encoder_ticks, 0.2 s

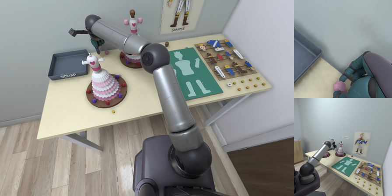R joints -27 60 39 38 -47 53 33, 647 486 49, -4 9 -100, 92 40 0, 9, tips 15 29 124, 15 64 125, 6 44 68, -10 40 60, -21 40 55. Torso joints 436. Base. Camera 11 158 546, 51 1 -86, 3 -100 0
1741,2732,2492,2486,1508,2653,2429,9,15,29,124,15,64,125,6,44,68,-10,40,60,-21,40,55,436,0,0,2048

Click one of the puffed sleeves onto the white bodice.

1762,2628,2502,2610,1525,2653,2462,0,16,39,122,16,55,122,6,44,65,-10,41,57,-21,41,53,436,0,0,2048
